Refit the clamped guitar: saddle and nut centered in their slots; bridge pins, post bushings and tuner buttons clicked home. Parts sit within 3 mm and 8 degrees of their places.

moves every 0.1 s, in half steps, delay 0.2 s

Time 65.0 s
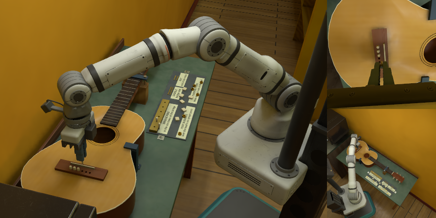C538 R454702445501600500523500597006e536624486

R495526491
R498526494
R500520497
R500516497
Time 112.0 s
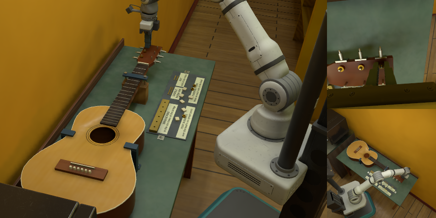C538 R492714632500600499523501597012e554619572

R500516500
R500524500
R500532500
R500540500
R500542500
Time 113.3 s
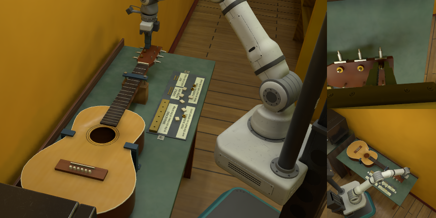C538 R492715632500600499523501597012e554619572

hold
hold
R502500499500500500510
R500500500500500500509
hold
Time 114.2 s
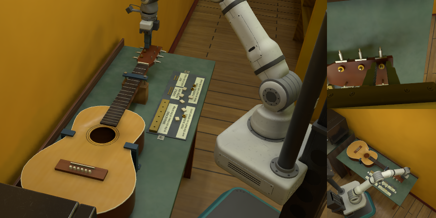C538 R492714632500600499523501597021e554619572

hold
R500498500500500500500
hold
R500504500
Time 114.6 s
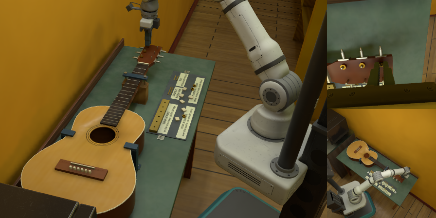C538 R492711632500600500523501597008e555618572

R500514500
R500522500
R502526499
R502532499
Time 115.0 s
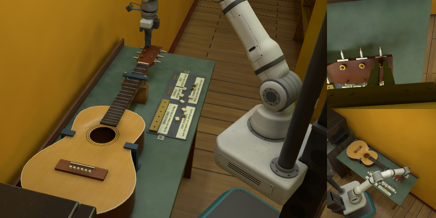C538 R492713632500600499523501597008e555618572

R502540499
R500542500
R502544499
hold
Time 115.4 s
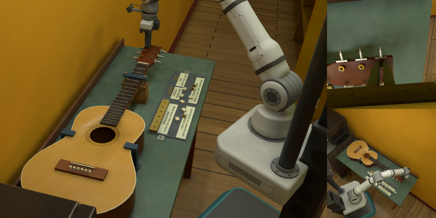C538 R492713632499600501523500597008e554618572

hold
R502526499
R502508496
R511486478498494497500
R524464453499484498515
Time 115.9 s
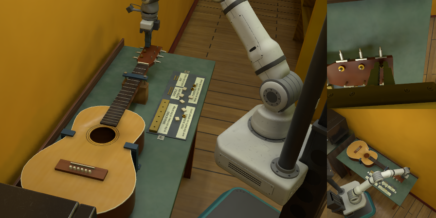C538 R492713632499600500523500597008e555618572

R538460419499476498500
R551464380497470500500
R505490493501500502500
hold
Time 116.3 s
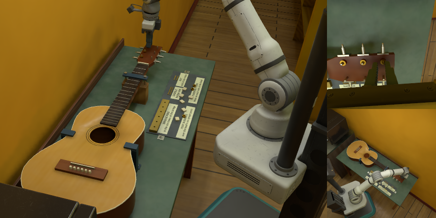C538 R494710628499600501518499598023e557614568

R497512512500500500490
hold
hold
R501500502
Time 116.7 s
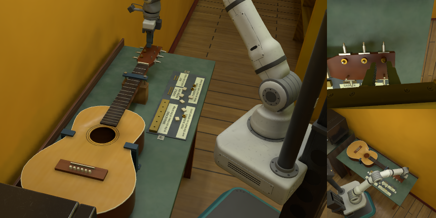C538 R494711629499600502518498598016e557614569

R500498500499500498500
R502490499496500498500
R502486496496498498500
R506486485497496500500
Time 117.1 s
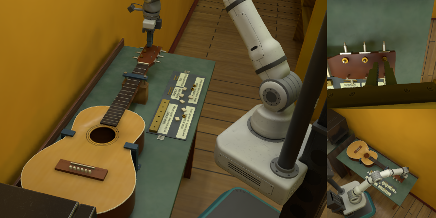C538 R494710629499600501518499598013e557615569

R514488466500490503510
R527494438500480503500
R538498413498472501500
R544498398500468500500
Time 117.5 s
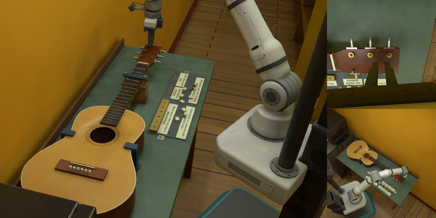C538 R497708623499600500510501599023e560610565

R546500397499468498500
R547502396499466498500
R547510399499466498500
R546518400500466500500
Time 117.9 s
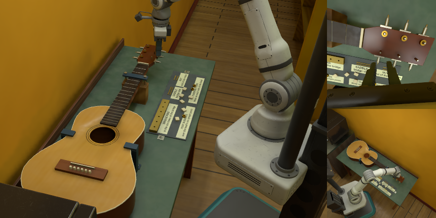C538 R506708602499600499487501599023e569599552

R545528403499468498500
R544538404499468498500
R542542405499468498500
R541544406500466500500
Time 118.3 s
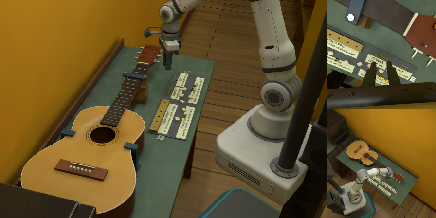C538 R516713582500600499465501594023e575594543

R542544408500466500500
R542546408499468498500
R541546406499468498500
R541546406500468500500
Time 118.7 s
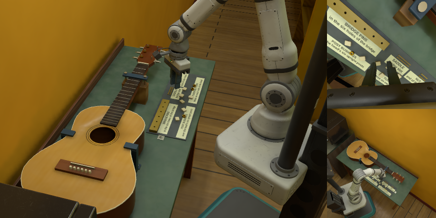C538 R524722563500600499444501583023e577591536

R538546416500472500500
R528552445500480500500
R513556472
R504548492
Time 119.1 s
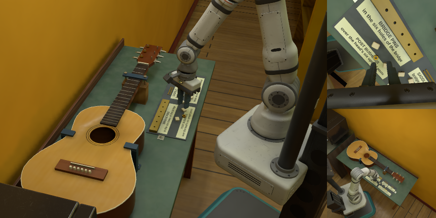C538 R532732546500600500429500570023e575592532

R500530497
R500514500
R500504500
R500500500500498500500
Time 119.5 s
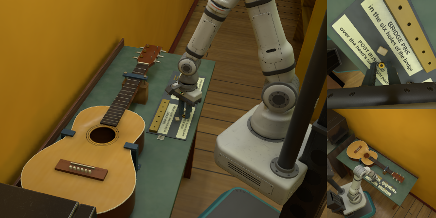C538 R532739545501600500428501569023e568595534

hold
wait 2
R500500500500502500477
hold
hold
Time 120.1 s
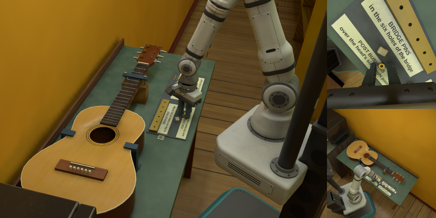C538 R532739545501600500428501569023e568595534

hold
hold
hold
hold
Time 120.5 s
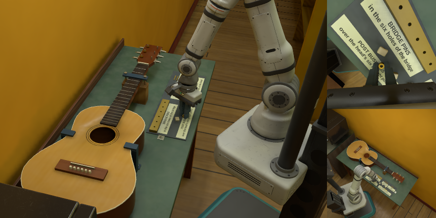C538 R532740545501600500428501569012e567595534

hold
R500482503
R496464508500502500500
R484450531500514500500
R466448557500528500500
R456448576500538500500
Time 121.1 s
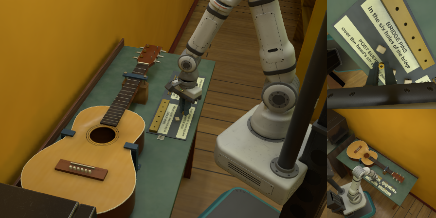C538 R531733548500600500430500572012e573593533

R455450579500540500500
R457452580500540500500
R457454580500540500500
R455454582500540500500
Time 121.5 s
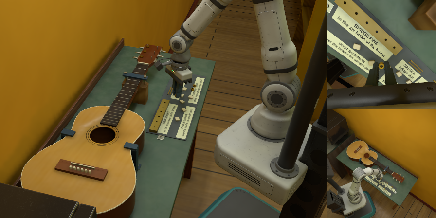C538 R522723563500600499452501588012e575592537

R455454579502540499500
R455454579502540499500
R454456580502540499500
R454462583501540502500
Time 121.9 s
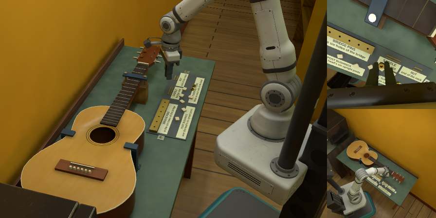C538 R513714580501600499479501598012e573594542

R454472583501540502500
R454482583500540500500
R455490582500538500500
R463498566500530500500
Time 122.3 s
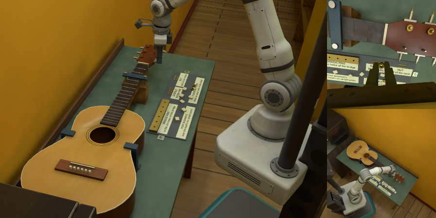C538 R503708597501600499508501600012e567599550

R475500546501520502500
R487500523503510500500
hold
hold
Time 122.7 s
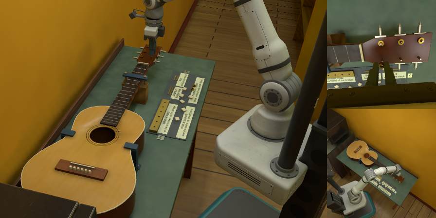C538 R497708607500600499524501597012e562604557

hold
R500508497
R500516497
R500520497
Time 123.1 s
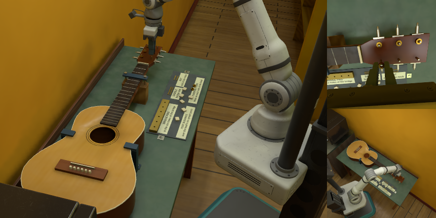C538 R497708607501600500524500597012e562604557

R500520500498500501500
R500520500
R500520500
R500514500
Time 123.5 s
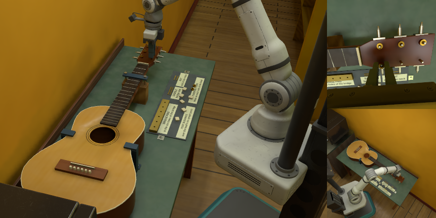C538 R497712607500600499524501597012e561606558

hold
hold
R500510500
R500516500
R500526500
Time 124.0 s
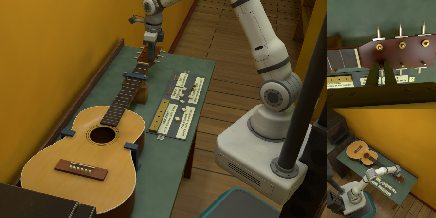C538 R497714607500600499524501597012e560606558

R500534500
R500540500
R500544500
hold
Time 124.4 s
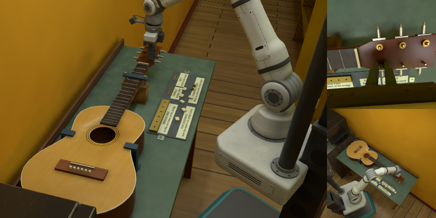C538 R497714607499600500524501597013e560606558

R500538500
R500528500
R500516500
R500502500
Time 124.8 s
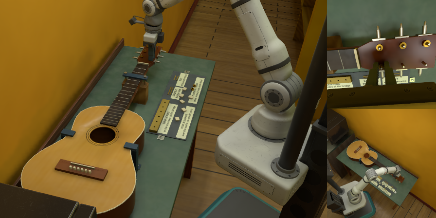C538 R497715607500600500524501597012e560607558

R500492500
R500490500
hold
hold
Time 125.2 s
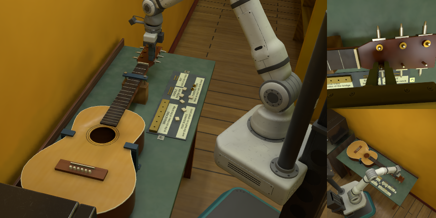C538 R497714607500600499524501597012e560606558

R500500500500500500510
R500498500500500500509
hold
hold
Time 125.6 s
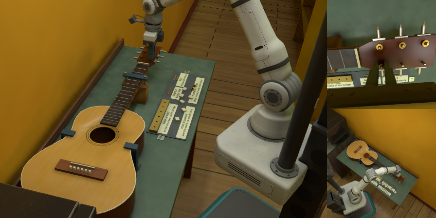C538 R497713607500600499524501597012e560606558

hold
R502492499
R502486499500500500488
R500488500
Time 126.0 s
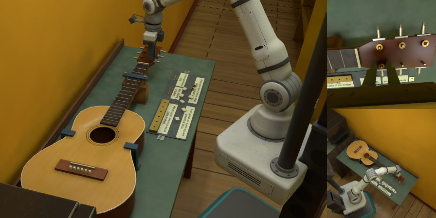C538 R497713607500600499524501597021e561606558

R500496500
R500500500
hold
R500508500
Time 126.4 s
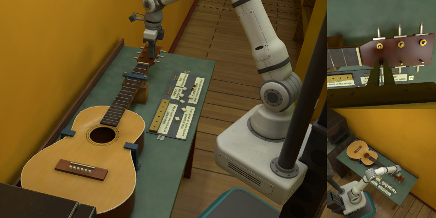C538 R497711607500600499524501597008e561605557

R500518500
R500524500
R500528500
R500536500
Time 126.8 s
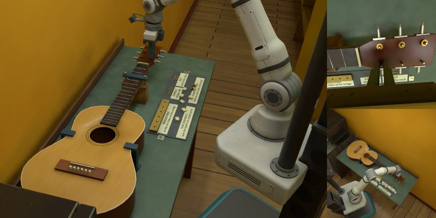C538 R497713607500600499524501597008e560606558

R500542500
R500544500
hold
hold
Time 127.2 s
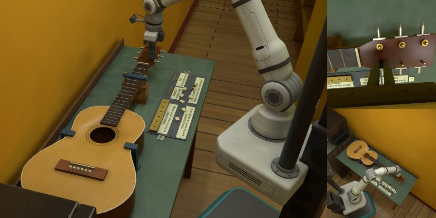C538 R497713607499600500524501597008e560606558

R500528500
R500512500
R500494500
R502480499
R509470498500494500500
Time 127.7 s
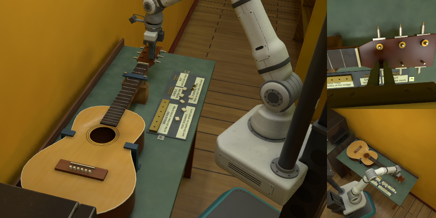C538 R497713607500600499524501597008e561606558

R522472495500488500515
R543484494500478500500
R561494490500468500500
R570502488500462500500
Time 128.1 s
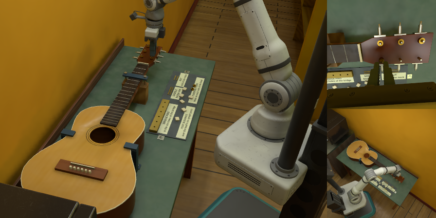C538 R500708606500600499518501598008e565602555

R570506488500462500500
R567514488500462500500
R567520488500462500500
R562528489500460500500
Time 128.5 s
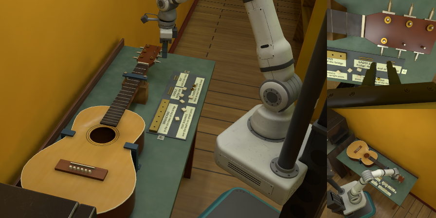C538 R514709604500600499492501600023e573597552

R558536490500460500500
R557542491502462499500
R555548489502462499500
R554550490500462500500
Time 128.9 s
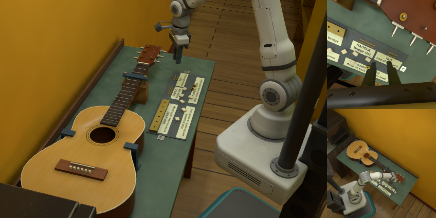C538 R526715602500600499465501594023e578595551

R554550490500462500500
R554550490500460500500
R551552490500462500500
R538558493500472500500
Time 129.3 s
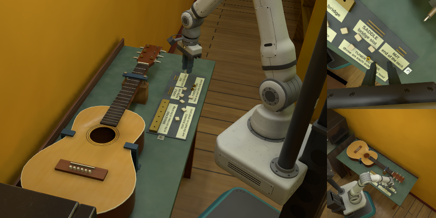C538 R538725600500600499441500581023e579596554

R523560497500484500500
R509550498
R503536500
R500518500
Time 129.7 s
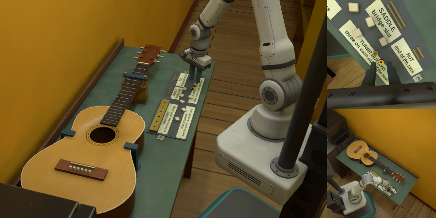C538 R545736598500600499428501569023e576599560

hold
hold
hold
R500500500500500500477
